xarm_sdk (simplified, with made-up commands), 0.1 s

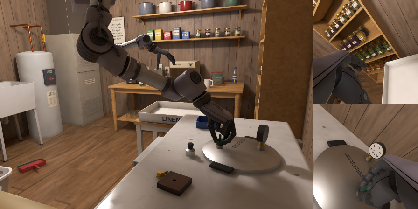R 308 -486 909, -1 0 -100, 76 -64 -1, 10, tips 16 34 124, 21 57 125, 5 62 125, -12 42 56, -28 39 51. L 487 328 1105, 22 0 -98, -95 24 -21, 96, tips 15 12 123, 26 -105 124, 5 -106 125, -16 -106 122, -40 -102 103. Base. Camera -149 -1054 1210, 36 90 -24, 92 -38 -3
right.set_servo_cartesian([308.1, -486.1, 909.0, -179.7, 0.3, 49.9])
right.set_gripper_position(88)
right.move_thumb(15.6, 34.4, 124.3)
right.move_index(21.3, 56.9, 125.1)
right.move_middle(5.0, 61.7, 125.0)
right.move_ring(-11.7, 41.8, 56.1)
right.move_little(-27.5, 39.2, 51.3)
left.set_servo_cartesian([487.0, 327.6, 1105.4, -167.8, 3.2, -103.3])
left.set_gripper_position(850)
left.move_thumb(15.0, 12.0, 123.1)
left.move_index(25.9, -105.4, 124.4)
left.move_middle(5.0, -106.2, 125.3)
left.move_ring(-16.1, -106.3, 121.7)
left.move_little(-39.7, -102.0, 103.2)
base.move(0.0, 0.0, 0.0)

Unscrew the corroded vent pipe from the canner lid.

right.set_servo_cartesian([306.2, -486.8, 909.0, -180.0, 0.0, 70.6])
right.set_gripper_position(0)
right.move_thumb(15.7, 46.9, 120.1)
right.move_index(20.9, 51.2, 123.1)
right.move_middle(5.0, 55.7, 122.4)
right.move_ring(-11.5, 41.5, 56.7)
right.move_little(-27.3, 39.3, 51.1)
left.set_servo_cartesian([486.8, 327.3, 1105.3, -167.8, 3.3, -103.2])
